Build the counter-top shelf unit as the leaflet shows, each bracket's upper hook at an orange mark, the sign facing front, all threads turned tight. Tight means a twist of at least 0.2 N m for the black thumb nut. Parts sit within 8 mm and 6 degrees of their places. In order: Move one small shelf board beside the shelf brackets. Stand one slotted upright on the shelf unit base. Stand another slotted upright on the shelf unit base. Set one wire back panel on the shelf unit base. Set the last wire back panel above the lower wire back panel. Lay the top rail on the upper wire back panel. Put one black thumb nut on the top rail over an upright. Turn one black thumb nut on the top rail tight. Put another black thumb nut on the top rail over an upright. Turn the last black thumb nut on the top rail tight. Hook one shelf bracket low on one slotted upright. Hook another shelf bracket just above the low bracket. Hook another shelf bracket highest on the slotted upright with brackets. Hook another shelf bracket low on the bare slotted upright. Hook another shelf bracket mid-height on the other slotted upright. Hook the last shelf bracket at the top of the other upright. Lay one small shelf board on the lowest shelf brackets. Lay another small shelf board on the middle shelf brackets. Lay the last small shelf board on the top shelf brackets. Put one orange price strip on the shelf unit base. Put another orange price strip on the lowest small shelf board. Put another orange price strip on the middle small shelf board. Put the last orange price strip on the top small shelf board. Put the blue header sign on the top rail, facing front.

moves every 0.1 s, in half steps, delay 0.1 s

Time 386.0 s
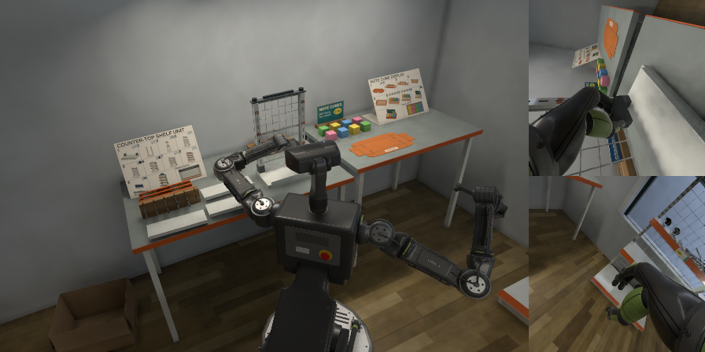C532 R694726513507600506577491563042t515518624i524575625m506575625r490540566l479539559e652733445 L526727666479578559408505460000t515460624i523447626m507447626r490458556l478458551e449698595

L581490557501500498500
L566492546
L547492532501500498500
L520492518
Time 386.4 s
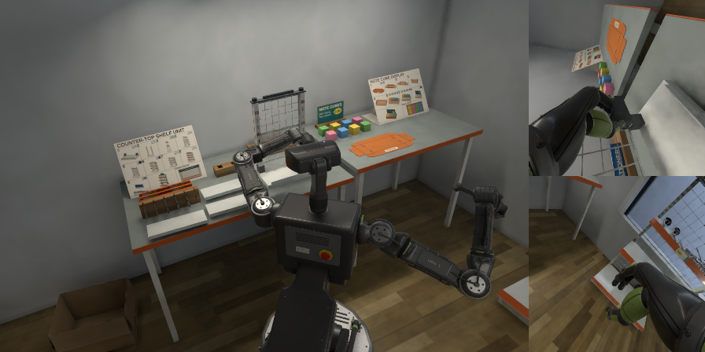C532 R694726513507600506577491563042t515518624i524575625m506575625r490540566l479539559e652733445 L543726676479578558409505460000t515460624i523447626m507447626r490458556l478458551e466697601

L502496507501500498500
hold
hold
hold
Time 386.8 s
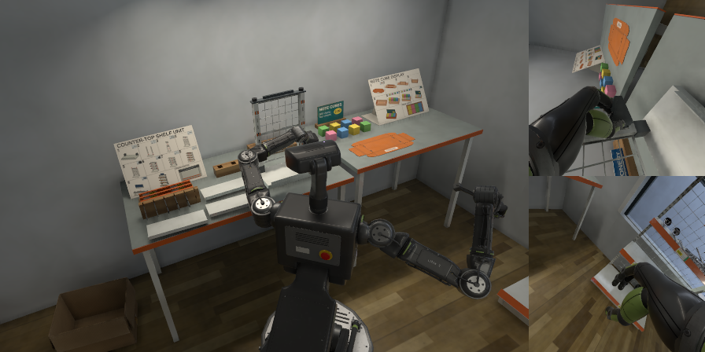C532 R694726513507600506577491563042t515518624i524575625m506575625r490540566l479539559e652733445 L545726678480579558409506460000t515460624i523447626m507447626r490458556l478458551e467697602

L497498503498502499500
L496500505496504501500
L498502508493506502500
L498500508493506502500
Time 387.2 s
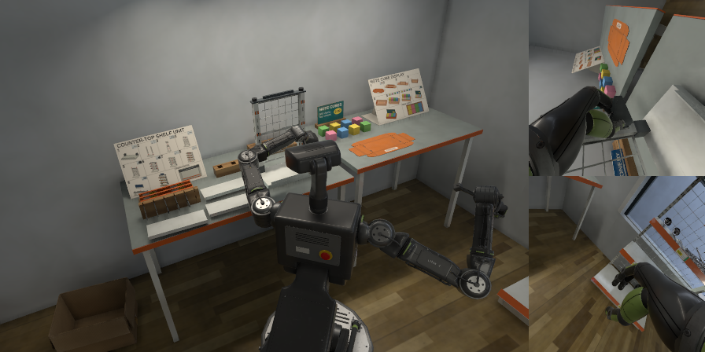C532 R694726513507600506577491563042t515518624i524575625m506575625r490540566l479539559e652733445 L545726679481580556407504462000t515460624i523447626m507447626r490458556l478458551e468697602

L498500506494504500500
L498500506494504500500
hold
hold
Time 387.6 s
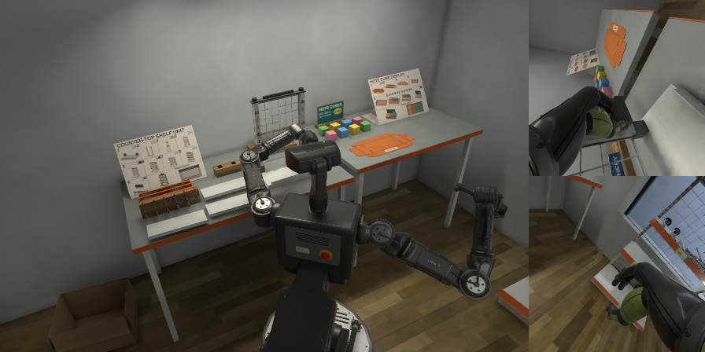C532 R694726513507600506577491563042t515518624i524575625m506575625r490540566l479539559e652733445 L545727680482582554406502465000t515460624i523447626m507447626r490458556l478458551e470697602

hold
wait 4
L495498503
L494498505502502501500
L494498505
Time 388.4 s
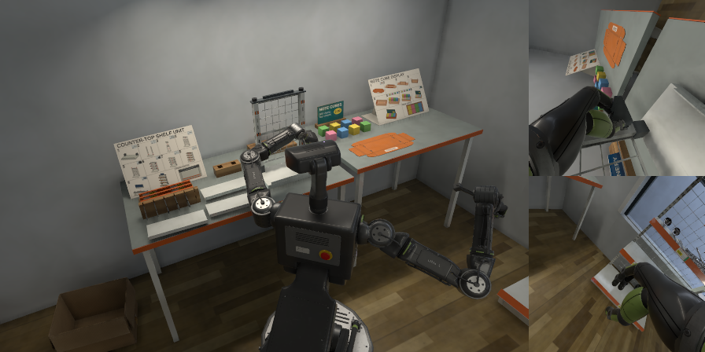C532 R694726513507600506577491563042t515518624i524575625m506575625r490540566l479539559e652733445 L544727680482582554406502465000t515460624i523447626m507447626r490458556l478458551e470697602

L496498505
L499498504
L501500502
hold
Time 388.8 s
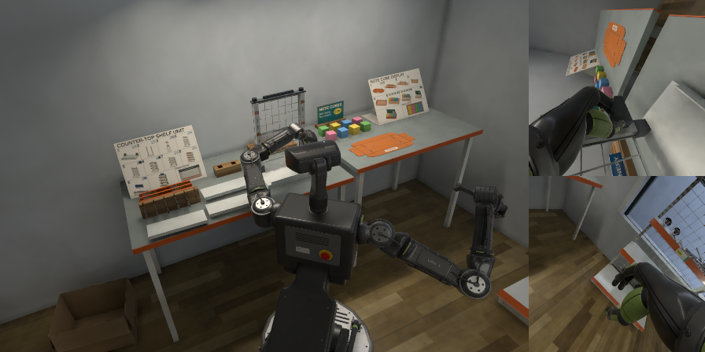C532 R694726513507600506577491563042t515518624i524575625m506575625r490540566l479539559e652733445 L544727681482582554406502465000t515460624i523447626m507447625r490458556l478458551e471698603

hold
L494498498
L490498497
L490496497498500499500
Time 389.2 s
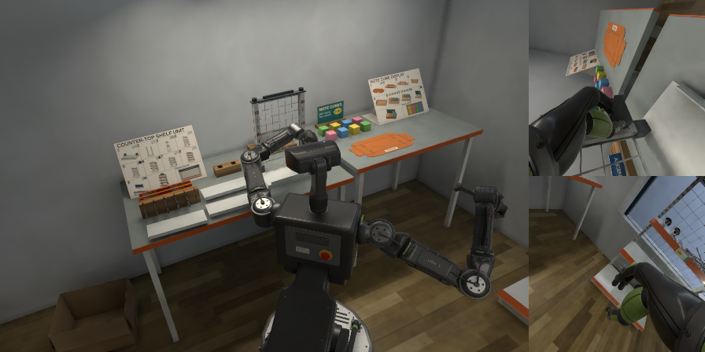C532 R694726513507600506577491563042t515518624i524575625m506575625r490540566l479539559e652733445 L544727681482582555406502466000t515460624i523447626m507447626r490458556l478458551e470698602

hold
L499496502498500499500
L503498503498500499500
L503498503
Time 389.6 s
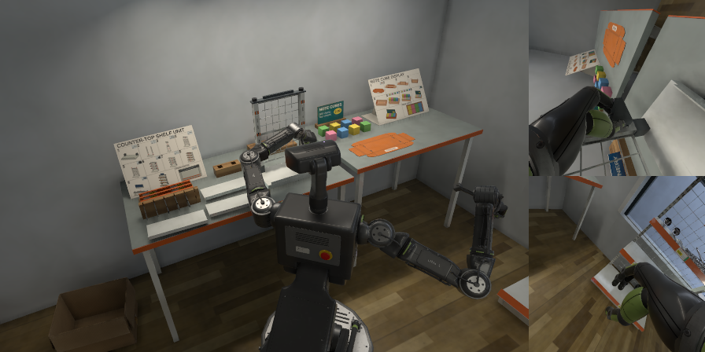C532 R694726513507600506577491563042t515518624i524575625m506575625r490540566l479539559e652733445 L544727681482583553406502466000t515460624i523447626m507447626r490458556l478458551e471698603

L499498502
L496498501502500501500
L496500501504500501500
L498502501508500502500
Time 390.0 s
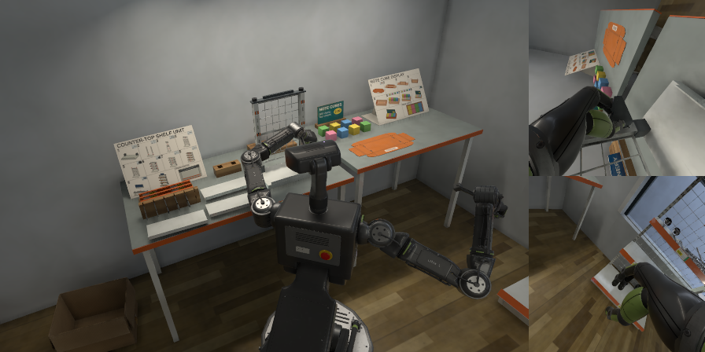C532 R694726513507600506577491563042t515518624i524575625m506575625r490540566l479539559e652733445 L544727681482582554406502466000t515460624i523447626m507447626r490458556l478458551e471698603

L498502499507500504500
L498502499505500504500e497490497
L499500502504500501500e499492498
L496498501
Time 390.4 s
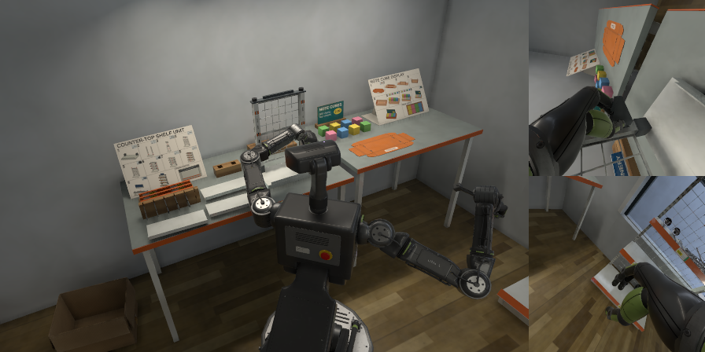C532 R694726513507600506577491563042t515518624i524575625m506575625r490540566l479539559e652733445 L544727682480579558406501466000t515460624i523447626m507447626r490458556l478458551e470697602

L494500498502500501500
L494502500504500501500
L498502501504500501500
hold
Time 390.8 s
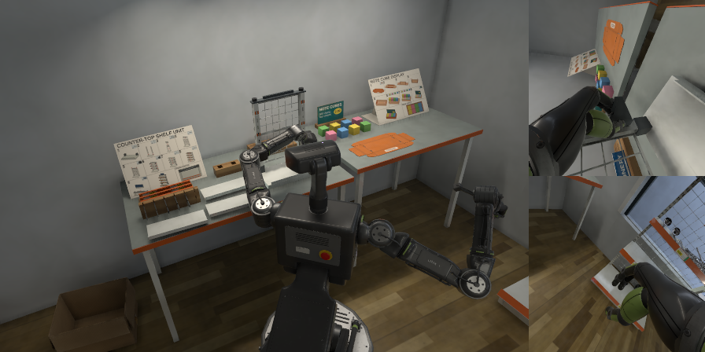C532 R694726513507600506577491563042t515518624i524575625m506575625r490540566l479539559e652733445 L543728682479578559406501466000t515460624i523447626m507447626r490458556l478458551e469697602

hold
hold
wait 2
L500500500
L501502502499498502500
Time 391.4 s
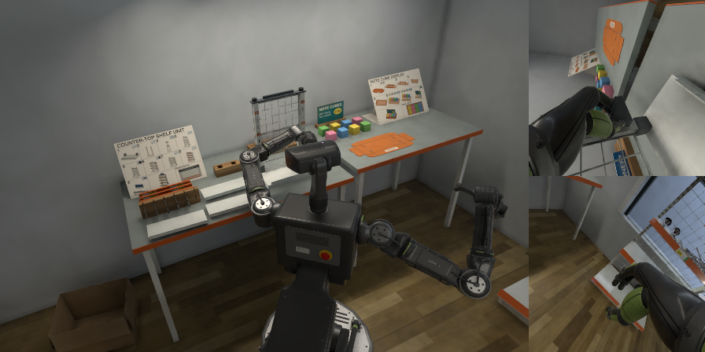C532 R694726513507600506577491563042t515518624i524575625m506575625r490540566l479539559e652733445 L543728682479578560406501466000t515460624i523447626m507447626r490458556l478458551e469697602

L501502504
L496500505500498500500
L496498505
L496498505
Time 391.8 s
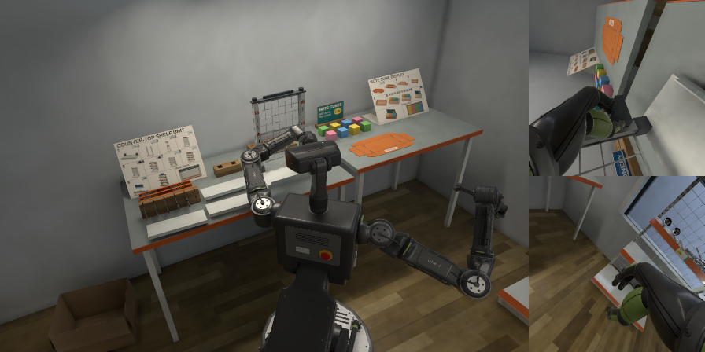C532 R694726513507600506577491563042t515518624i524575625m506575625r490540566l479539559e652733445 L543729683478577559407500465000t515460624i523447626m507447626r490458556l478458551e471697602

L497498503
L495498503
L495498503
L495500503
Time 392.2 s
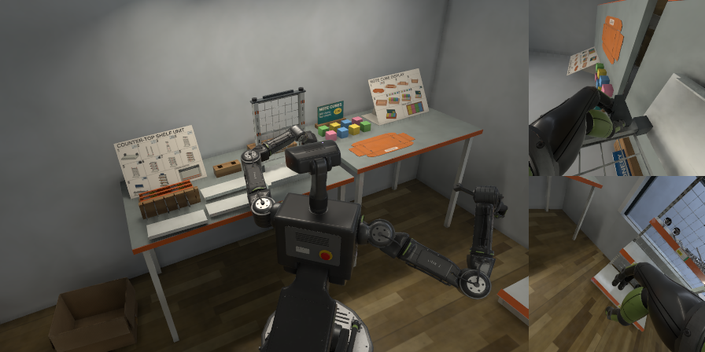C532 R694726513507600506577491563042t515518624i524575625m506575625r490540566l479539559e652733445 L543729683478578559406500465000t516460624i523446626m507447625r490458556l478458551e471697602

L497504503
L498506501504500501500
L498510501505500504500
L496512499505502504500
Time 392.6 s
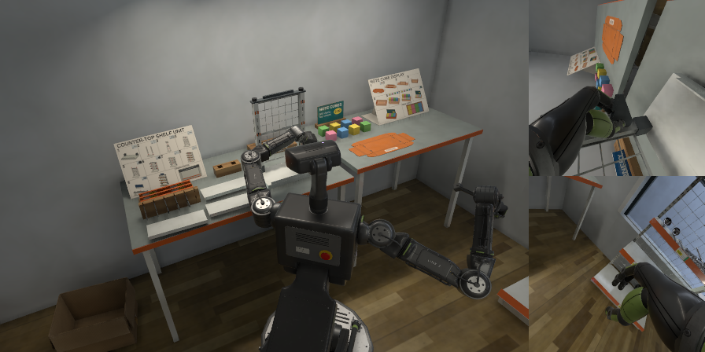C532 R694726513507600506577491563042t515518624i524575625m506575625r490540566l479539559e652733445 L543730683477576561406500465000t516460624i523446626m507447625r490458556l478458551e470698602

L496510499505502504500
L496506499504500501500
L498504499
hold
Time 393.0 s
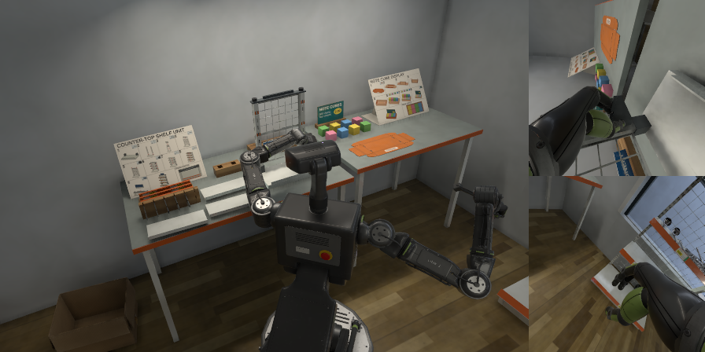C532 R694726513507600506577491563042t515518624i524575625m506575625r490540566l479539559e652733445 L543731683477574563406500465000t516460624i523446626m507447625r490458556l478458551e469699602

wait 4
Lt501493498i500503499m499503499r500499500
Lt500499500i500501500m500501500r500500499
Lt500502500i500498500m500498500r500501500
Lt500504500i500496500m500496500r500501500
Lt500509499i500490500m500490499r500501502l500501501
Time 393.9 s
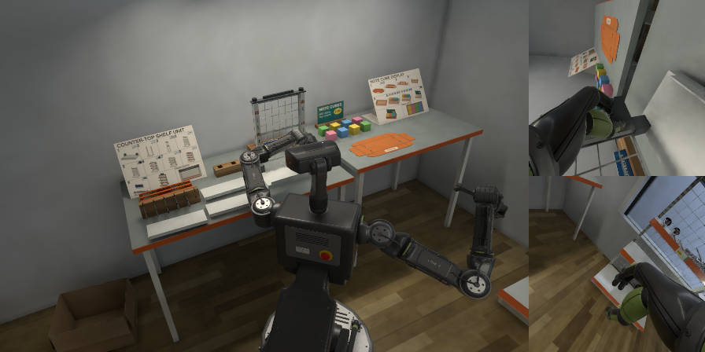C532 R694726513507600506577491563042t515518624i524575625m506575625r490540566l479539559e652733445 L543731683477574563406500465002t515463625i524445626m506445626r490459556l478458551e469699602

Lt500511500i500489500m500488500r500501506l500501504
Lt500508500i500492500m500491500r500500505l500501503
Lt500503500m500496500r500500503l501501505
Lr500500502l500500503
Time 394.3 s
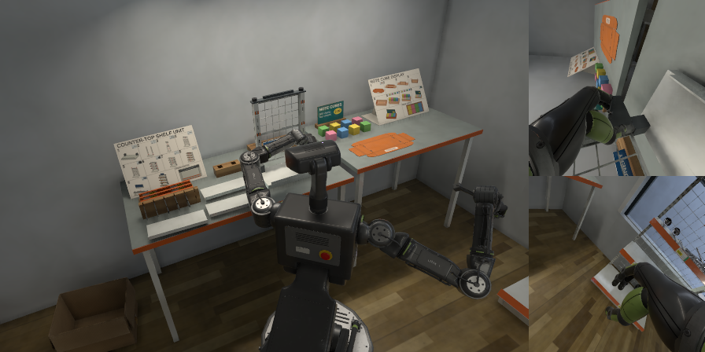C532 R694726513507600506577491563042t515518624i524575625m506575625r490540566l479539559e652733445 L543732683477574563406500465022t515472625i524435626m506434626r490459561l478460554e469699602

Lr500500502l500500503
L499492496l500500502
L504478485r500500502
L508466473r500500502
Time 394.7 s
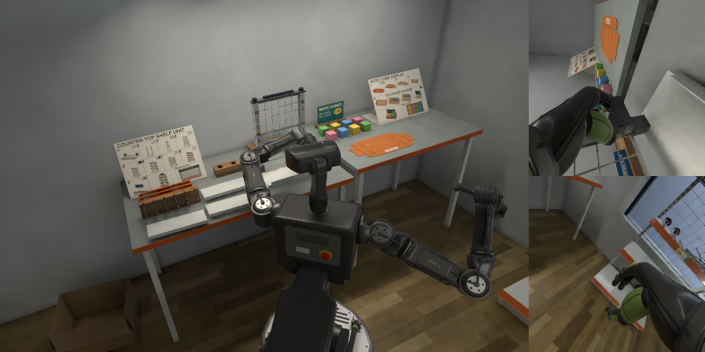C532 R694726513507600506577491563042t515518624i524575625m506575625r490540566l479539559e652733445 L544730682477574563406500465022t515472624i524434626m506434625r490459563l478460558e469698602

L509460467r500500502l500500501
L511454463r500500502
L515442456
L498442449l501501501
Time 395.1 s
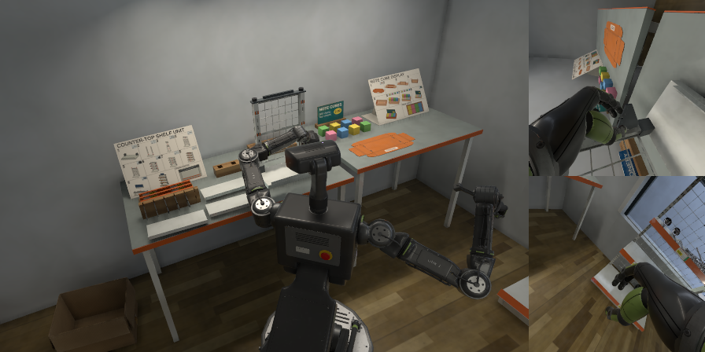C532 R694726513507600506577491563042t515518624i524575625m506575625r490540566l479539559e652733445 L547720674477574563406500465022t515472624i524434626m506434625r490460566l478460559e468693601

L462458445e448474479
L426480445
L409496449
L404504451500498500500
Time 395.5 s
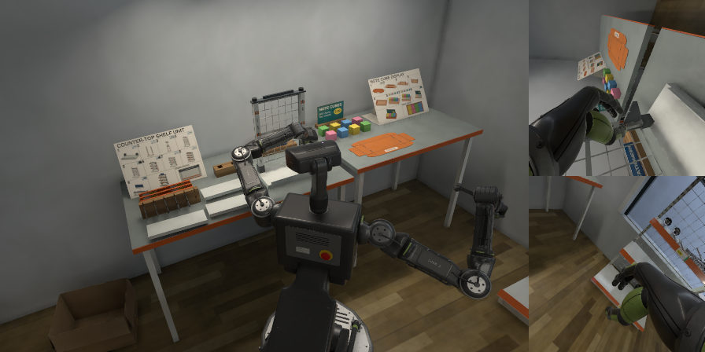C532 R694726513507600506577491563042t515518624i524575625m506575625r490540566l479539559e652733445 L537714663477573564406500465022t515472624i524434626m506434625r490460566l479461560e453691595

L403506453
L401508453
L401508453498498501500
L401508455
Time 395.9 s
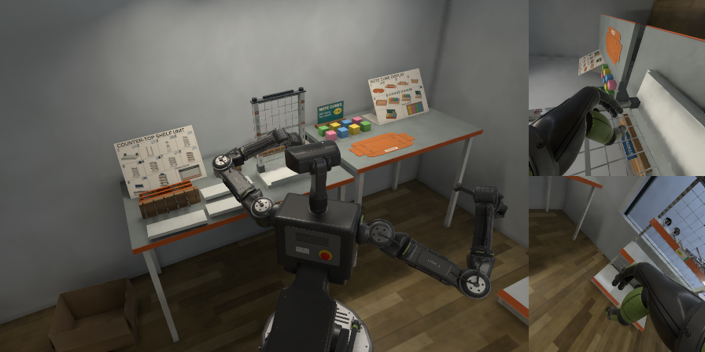C532 R694726513507600506577491563042t515518624i524575625m506575625r490540566l479539559e652733445 L516715653476573564407501465022t515472624i524434626m506434625r490460566l479461560e434696585

L401510455499498502500
L401512455
L403512453
L403512453500498500500
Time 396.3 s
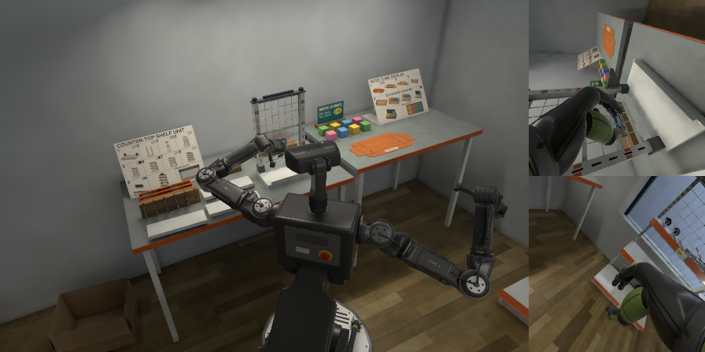C532 R694726513507600506577491563042t515518624i524575625m506575625r490540566l479539559e652733445 L492717641475573564407500464022t515472624i524434626m506434625r490460566l479461560e419704569

L403514455
L403514455
L404512456
L405512454500498500500e478552410
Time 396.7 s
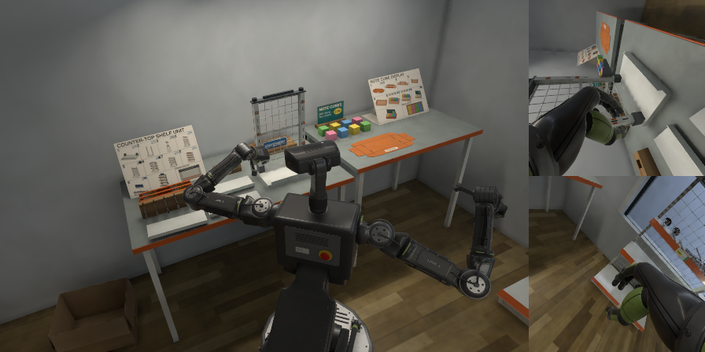C532 R694726513507600506577491563042t515518624i524575625m506575625r490540566l479539559e652733445 L471719631475572564407500463022t515472624i524434626m506434625r490460566l479461560e409714548

L404514456e486556413
L404514456e492554412
L404514456499498502500e499548418
L404510456e505546426
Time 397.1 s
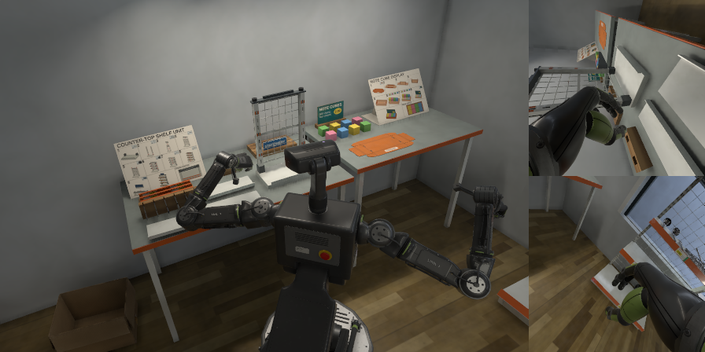C532 R694726513507600506577491563042t515518624i524575625m506575625r490540566l479539559e652733445 L453722622474572565407501462022t515472624i524434626m506434625r490460566l479461560e407726529

L405512454e509544432
L405512454500498500500e514540437
L404512456e515534446
L406514456e515528454
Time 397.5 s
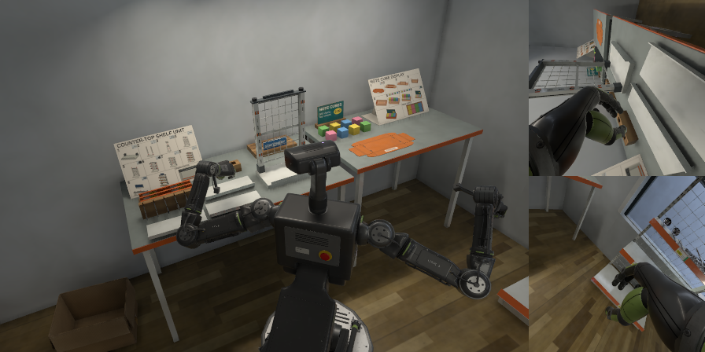C532 R694725513507600506577491563042t515518624i524575625m506575625r490540566l479539559e652733445 L429724611473571565408501461022t515472624i524434626m506434625r490460566l479461560e410734515

L406514456499498502500e514524458
L406516456e514522467
L407522454e514522473
L410532458500498500500e514518473
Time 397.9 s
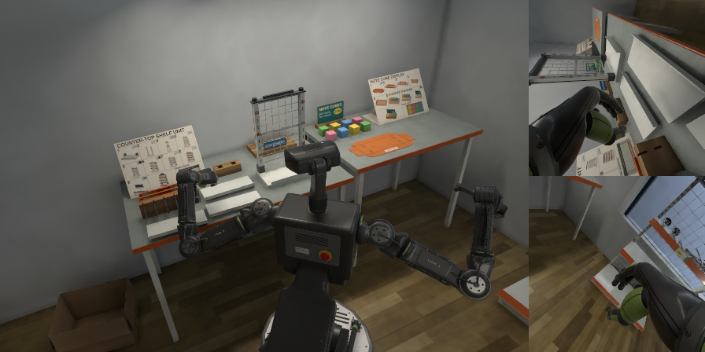C532 R694726513507600506577491563042t515518624i524575625m506575625r490540566l479539559e652733445 L411727602473571565408500461022t515472624i524434626m506434625r490460566l479461560e413740508

L415542461e514516473
L429544465499498502500e512516479
L447538474499498502500
L467526484
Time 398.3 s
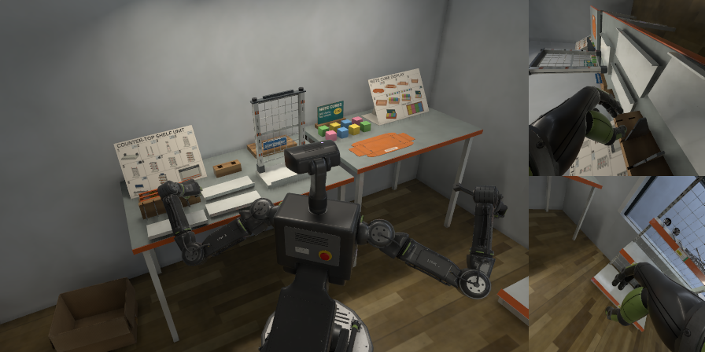C532 R694726513507600506577491563042t515518624i524575625m506575625r490540566l479539559e652733445 L394736593472571565408501460022t515472624i524434626m506434625r490460566l479461560e415743504

hold
L498502501
hold
hold
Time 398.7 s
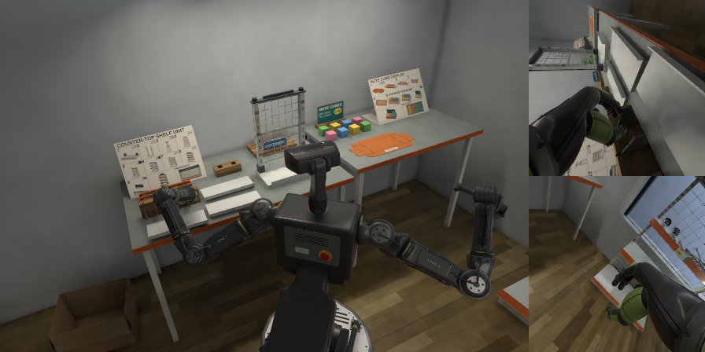C532 R694725513507600506577491563042t515518624i524575625m506575625r490540566l479539559e652733445 L391738592472571565409500460022t515472624i524434626m506434625r490460566l479461560e416743503

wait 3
L501498502
hold
hold
L498508514499500502500
L497516526
L493522531499502502500
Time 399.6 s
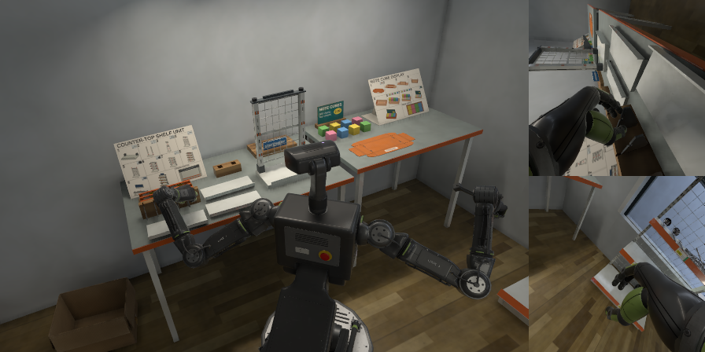C532 R694726513507600506577491563042t515518624i524575625m506575625r490540566l479539559e652733445 L391740594471571565409499459022t515472624i524434626m506434625r490460566l479461560e415743505

L494522529499502502500
L493520525
L494516519
L497510512
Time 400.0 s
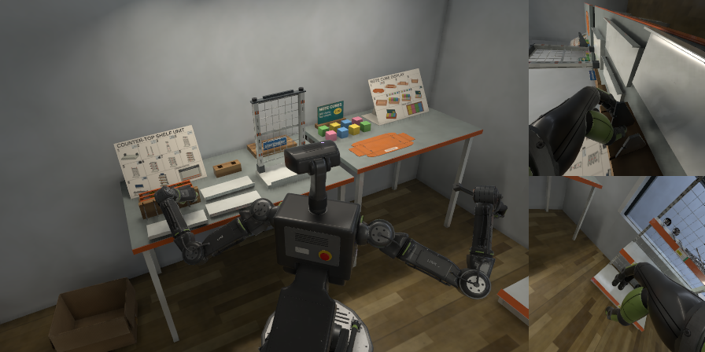C532 R694725513507600506577491563042t515518624i524575625m506575625r490540566l479539559e652733445 L389745600471571565408499460022t515472624i524434626m506434625r490460566l479461560e415743508

hold
hold
Lt500495500i500506500m500505500
L500498500
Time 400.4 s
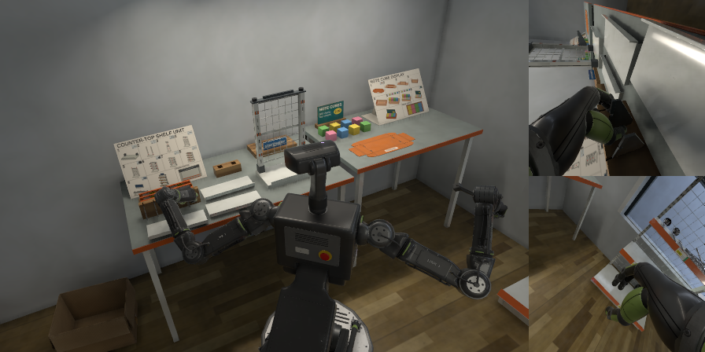C532 R694725513507600506577491563042t515518624i524575625m506575625r490540566l479539559e652733445 L389745600471570565408499460018t515470624i524437626m506436625r490460566l479461560e415744508

Li500506500m500505500
Lt500496500i500507500m500505500
Lt500496500i500506500m500505500
Lt500496500i500507499m500505500
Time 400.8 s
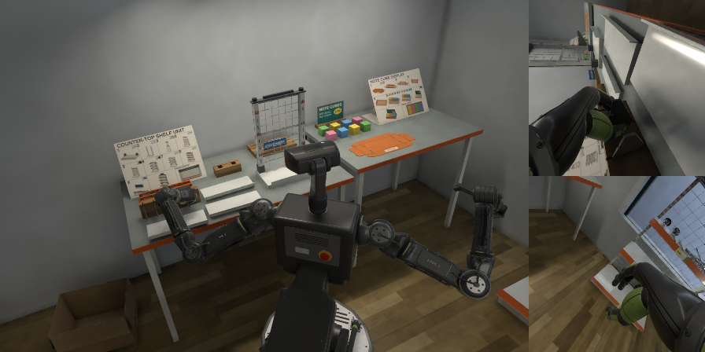C532 R694725513507600506577491563042t515518624i524575625m506575625r490540566l479539559e652733445 L389745600471570565408499460007t515465624i524444626m506442625r490460566l479461560e415744508

Lt500496500i500506499m500505500
Lt500496500m500505500
Lt499500500i499501500m500503500
Lt500495498i499502499m500501499r500500499
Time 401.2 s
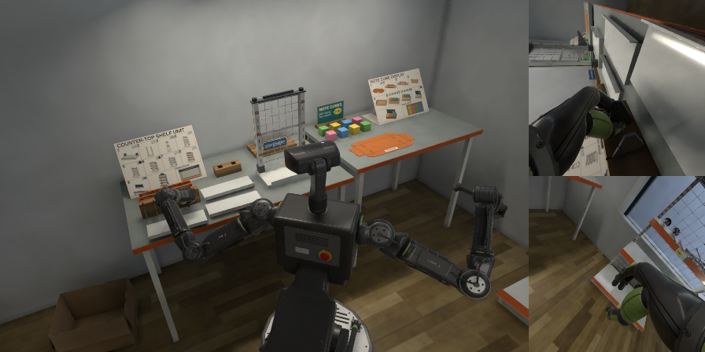C532 R694725513507600506577491563042t515518624i524575625m506575625r490540566l479539559e652733445 L389745600471570565408499460001t515463625i524448626m506447626r490460566l479461560e415744508

L501498502t501491497i498504498m500502498r500500497l500500498
L502488499t501488496i499505498m500503498
L507478491m499504498r500500497l501500497
L513478477i499507498m499505498r500500497l501499497
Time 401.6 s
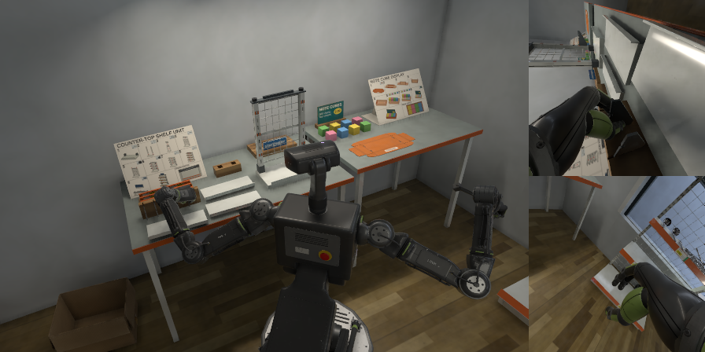C532 R694725513507600506577491563042t515518624i524575625m506575625r490540566l479539559e652733445 L390742599471571565408499460000t515461624i524447626m506447625r490460563l479461557e414743507

L520480466
L536476477r500500497l500500498
L553468497r500500497l500500498
L573466521498500499500e498498506
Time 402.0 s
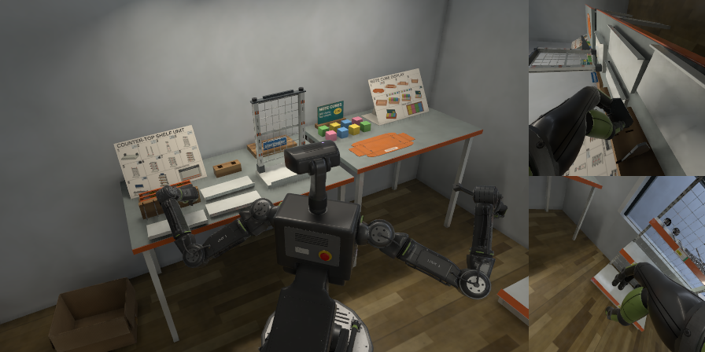C532 R694725513507600506577491563042t515518624i524575625m506575625r490540566l479539559e652733445 L398737595471571565408498460000t515461624i524449626m506447625r491460559l479460554e416743503

L588466540497502497500r500499497l500499498
L596466550
L596468550499500498500
L596468550499500498500m500504498r499499499l500499498
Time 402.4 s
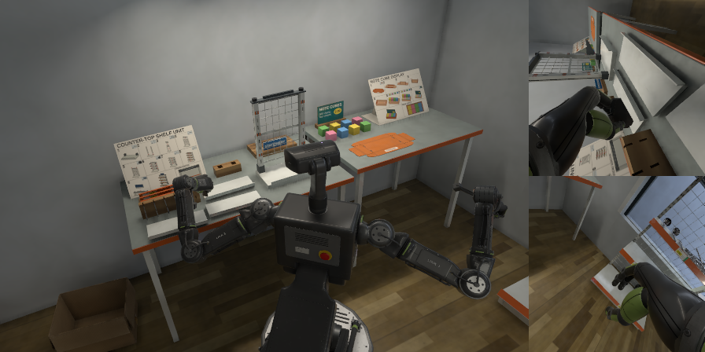C532 R694726513507600506577491563042t515518624i524575625m506575625r490540566l479539559e652733445 L416731604472572564408499460000t515461624i524449626m506447625r491459557l479459552e413739508

L593468552499500498500e480472548
L593470554499502496500e481470559
L592472556r500499499e484464564
L594472556499500498500e485456573
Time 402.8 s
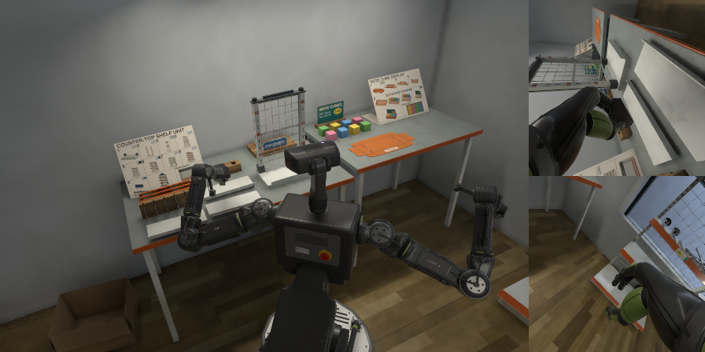C532 R694725513507600506577491563042t515518624i524575625m506575625r490540566l479539559e652733445 L439724617474573563408500461000t515461624i524449626m506447625r490458556l478459551e408732521

L594472556499500498500
L592472556
L593472554499500498500
L595472554499500498500
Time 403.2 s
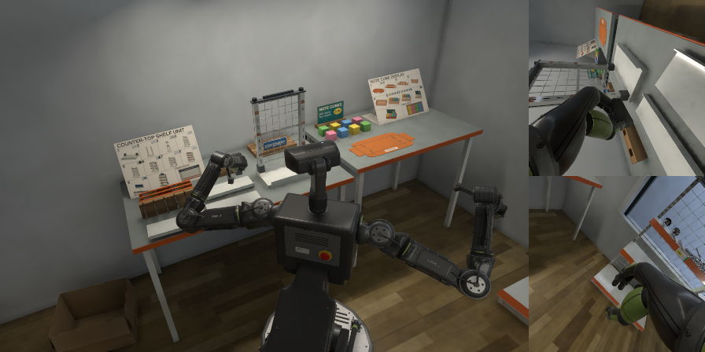C532 R694726513507600506577491563042t515518624i524575625m506575625r490540566l479539559e652733445 L460719628475575561408501460000t515461624i524449626m506447625r490458556l478459551e407720539

L594472556
L592474556499500498500
L592472556
L592472556499500496500
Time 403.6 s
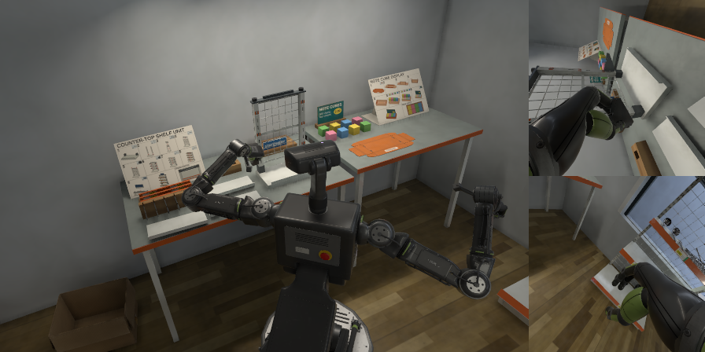C532 R694726513507600506577491563042t515518624i524575625m506575625r490540566l479539559e652733445 L477714639475576561408502460000t515461624i524449626m506447625r490458556l478459551e413708560

L593472554e550448579
L593472554
L592470556501502498500
L592474556
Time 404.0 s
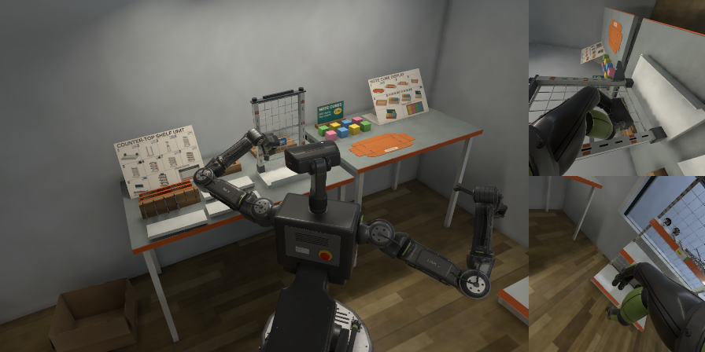C532 R694726513507600506577491563042t515518624i524575625m506575625r490540566l479539559e652733445 L500708652477577560408504461000t515461624i524449626m506447625r490458556l478459551e426697577

L592472556499500498500
L592472556
L590472555501500496500
L590470555t502489496i498507497r500499500
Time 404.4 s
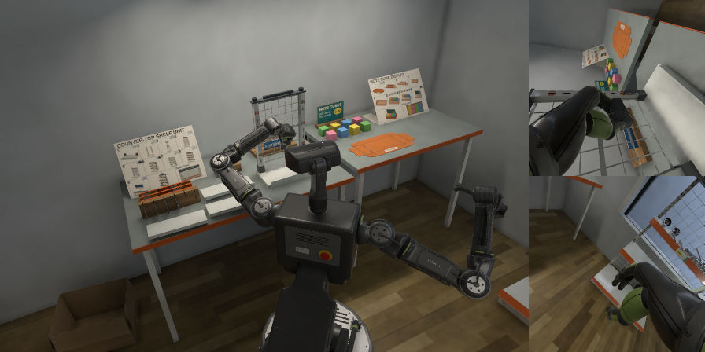C532 R694726513507600506577491563042t515518624i524575625m506575625r490540566l479539559e652733445 L518703662478578559408505460000t515461624i524449626m506447625r490458556l478459551e444690590

L588470555501500498500e595468538
L589472553499500498500e599470531
L583472551e597478524
L567478542501502498500e584486518
